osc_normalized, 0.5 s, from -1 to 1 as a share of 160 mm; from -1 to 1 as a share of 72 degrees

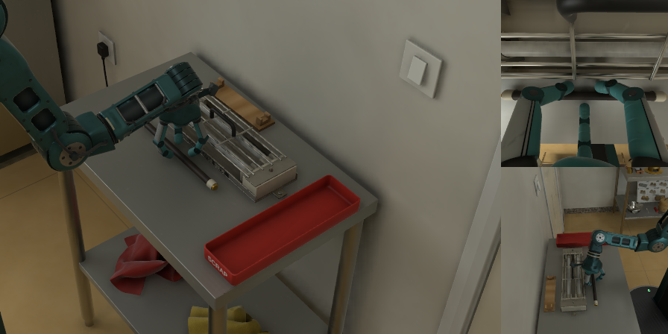R 490 -85 23, 0 0 -100, -73 -68 0, 39, tips 0 -28 152, 24 14 153, -24 14 152. Base. Camera -585 -931 1228, 63 38 -68, 55 -83 4

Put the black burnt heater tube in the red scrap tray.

[0.001, -0.002, -0.038, 0.000, 0.000, 0.000, 0.57, 0.000, 0.027, -0.001, -0.027, -0.015, -0.002, 0.026, -0.009, 0.000, 0.000, 0.000, 0.000]
